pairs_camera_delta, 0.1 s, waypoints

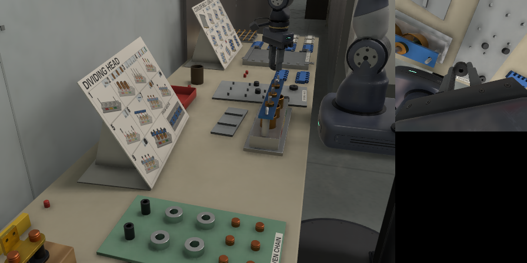R 267 -227 1339, 1 89 46, -44 -41 80, 29. Base. Camera 551, -1 -89 -46

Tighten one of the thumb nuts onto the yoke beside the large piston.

position x=+0 y=+4 z=-44 rotation rx=-0.1 ry=-18.0 rz=-8.9 grip=-7 | base forward=+0 left=-1 turn_left=+0.0
